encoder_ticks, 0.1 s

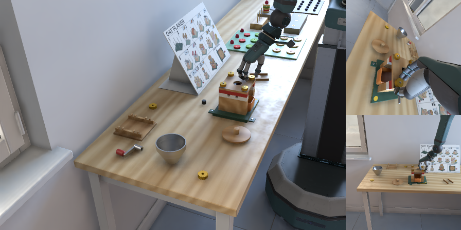R joints 43 39 129 -26 -10, 403 -313 131, -6 -8 -99, 81 -59 0, 31, tips 15 25 124, 21 69 125, 4 73 127. Torso joints 756. Base. Camera 1742 47 849, -74 -39 -54, -44 90 -5
2543,2493,3518,1757,1940,31,15,25,124,21,69,125,4,73,127,756,0,0,2048

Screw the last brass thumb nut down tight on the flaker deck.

2529,2499,3521,1739,1820,33,15,24,124,21,68,126,4,75,128,756,0,0,2048
